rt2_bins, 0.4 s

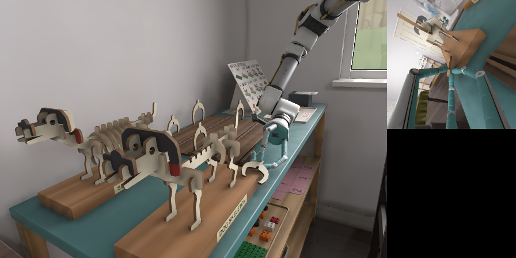R 332 -187 40, 46 84 -27, -13 -24 -96, 8, tips 0 -18 200, 6 4 200, -6 4 200. Base. Camera 471 459 342, 6 -95 -29, -100 -4 -5

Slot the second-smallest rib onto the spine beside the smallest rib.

0 129 129 131 128 128 128 243 128 128 128 128 128 128 128 128 128 128 128 128
